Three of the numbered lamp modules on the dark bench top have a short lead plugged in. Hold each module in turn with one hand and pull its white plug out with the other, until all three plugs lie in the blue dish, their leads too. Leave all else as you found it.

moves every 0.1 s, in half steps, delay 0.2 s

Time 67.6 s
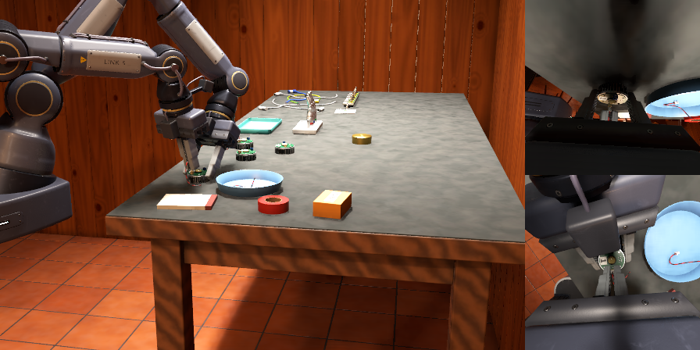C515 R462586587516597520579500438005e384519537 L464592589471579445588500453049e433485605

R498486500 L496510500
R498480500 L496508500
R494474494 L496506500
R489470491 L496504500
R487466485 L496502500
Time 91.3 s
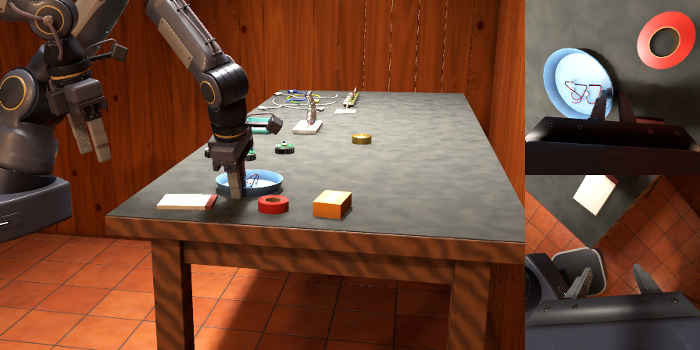C515 R430562514517598513560500420071e349472494 L488592559508596528473529408018e437481576

hold
hold
hold
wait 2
L503488510
L511480521500502500500
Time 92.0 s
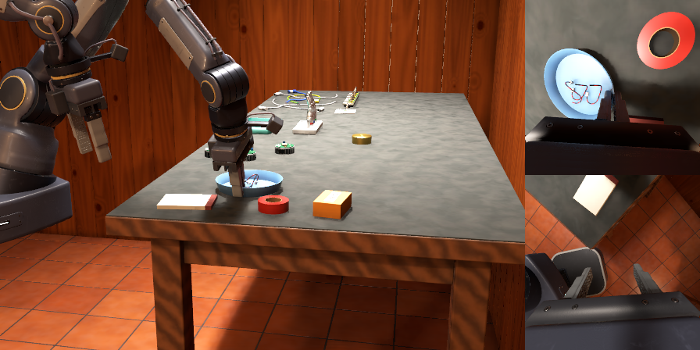C515 R430562514517598513560500420071e349472494 L488592559508596528473529408004e437481576

L527476538500506500500
L540478553502512498500
L549482569502518498500
L554484578500524500500
L558486584500526500500
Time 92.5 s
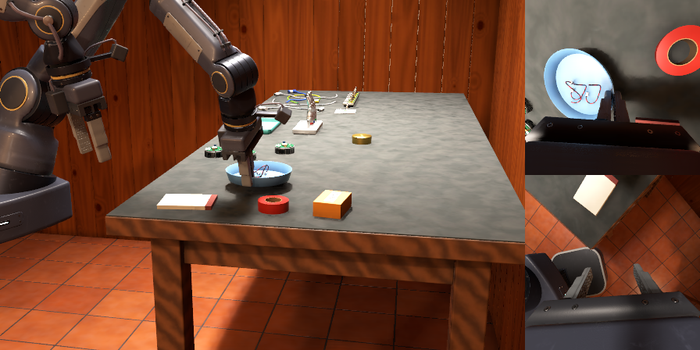C515 R430562514517598513560500420071e349472494 L494588566509596528469529410004e436481580

L560490584500526498500
L558492584502524498500
L558494582502524498500
L560496584500526500500
L558496582500526500500
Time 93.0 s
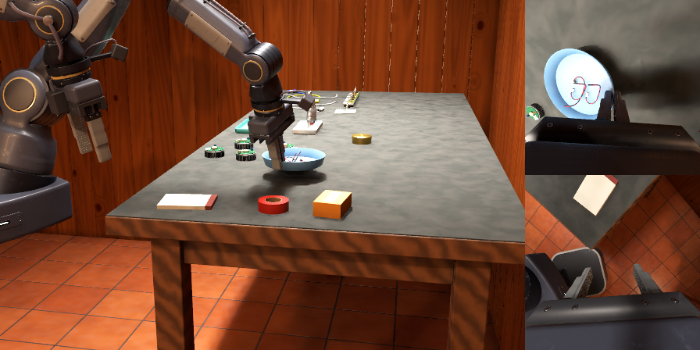C515 R430562514517598513560500420071e349472494 L510585588516596525449529419004e438483588

L558498586502526498500
L558500582502524498500
L558504580500524498500e527552546
L553506576500524498500
L545506567500520498500
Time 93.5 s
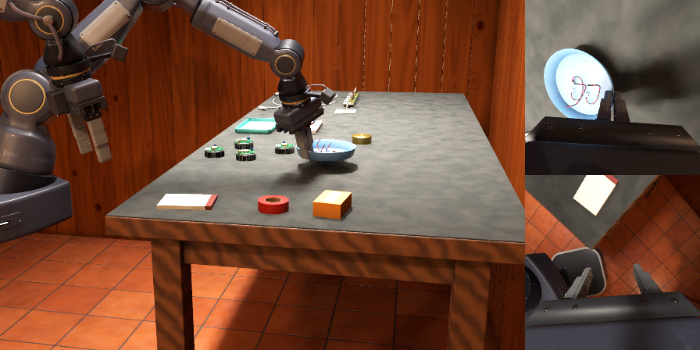C515 R430562514517598513560500420071e349472494 L526586611521596521432529433004e445492598

L540506555502518498500
L533510548502512500500
L527512540500506500500
L516514525500502498500
L509512513
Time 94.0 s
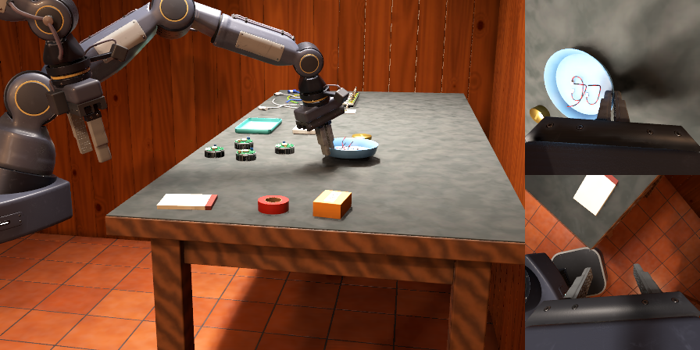C515 R430562514517598513560500420071e349472494 L539588628524596517421529446004e451507607

L502508506
L500506502500500500514
hold
hold
L496498500
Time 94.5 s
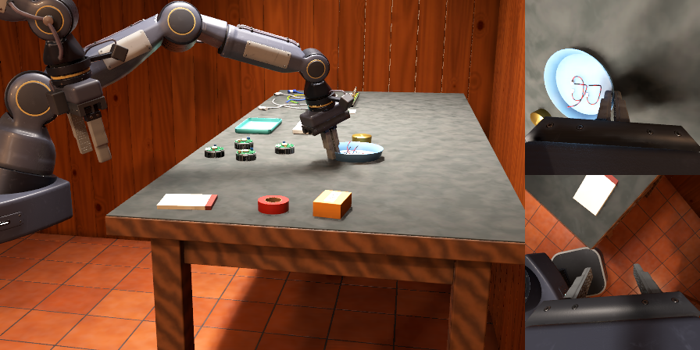C515 R430562514517598513560500420071e349472494 L542592632524596516421529447004e454513608

hold
hold
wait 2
L496488498
L492476497
L487456493
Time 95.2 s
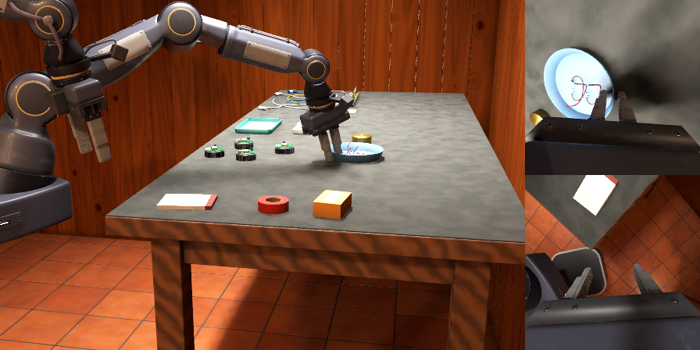C515 R430562514517598513560500420071e349472494 L542592632524596516421529447018e454513608

L481440489
L475428484
L467422480500500500540
L460424475500500500540
L456432471500500500540
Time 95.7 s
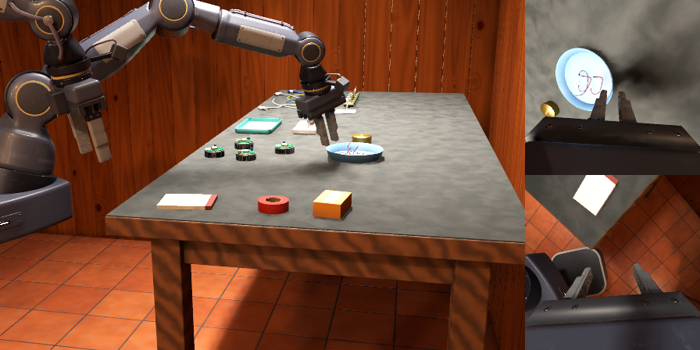C515 R430562514517598513560500420071e349472494 L539580629525596516421529447018e449503607

L458444473500500500540
L462454477500500500535
L471466482
L479476487
L488488495
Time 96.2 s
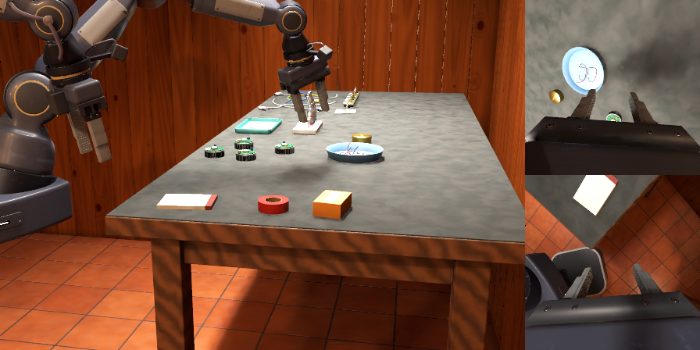C515 R430562514517598513560500420071e349472494 L528564623525595516421530447058e438488604

hold
hold
hold
hold
hold
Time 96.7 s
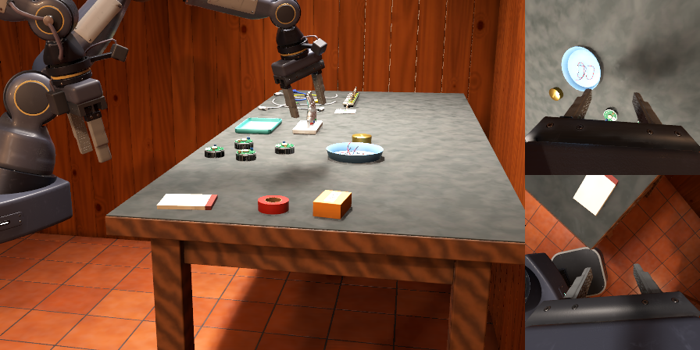C515 R430562514517598513560500420071e349472494 L526561621525596516421530447070e435486603

hold
hold
hold
hold
hold
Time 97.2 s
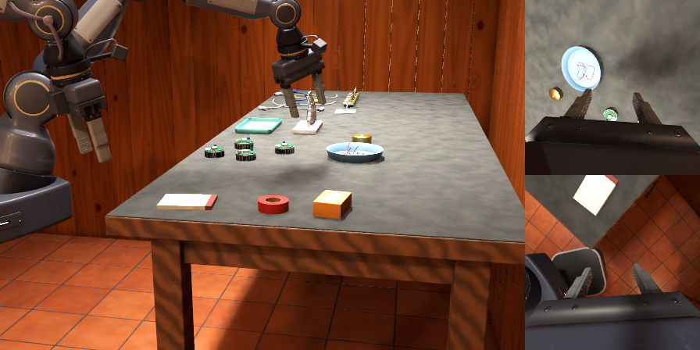C515 R430562514517598513560500420071e349472494 L526561621525596516421530447070e435486603

done
